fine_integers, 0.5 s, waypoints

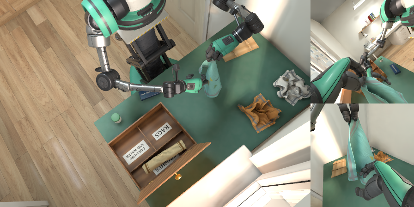R 444 33 994, -44 54 -72, 76 65 1, 37, tips 15 21 124, 23 72 126, 6 73 125, -10 40 66, -21 39 59. L 472 80 1170, -6 -42 -91, 15 89 -42, 0, tips 16 -45 121, 23 -54 124, 5 -54 124, -10 -43 56, -22 -42 51. Base. Camera 867 -359 2203, -34 11 -93, 58 80 -12
44450,3296,99428,-10070,-21901,-4272,3686,1537,2071,12443,2329,7217,12554,589,7296,12522,-957,3997,6564,-2130,3931,5920,47218,8012,116965,-2567,-30311,6696,0,1625,-4451,12123,2311,-5400,12381,545,-5384,12361,-1047,-4256,5582,-2203,-4188,5077,0,0,0

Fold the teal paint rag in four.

43715,4325,99228,-10070,-21901,-4272,3540,1536,2171,12443,2329,7117,12554,589,7196,12522,-968,4027,6616,-2097,3865,5960,47220,8011,116963,-2568,-30312,6695,0,1632,-4904,11940,2293,-5149,12250,614,-5116,12246,-974,-4222,5601,-2132,-4106,5141,75,0,0
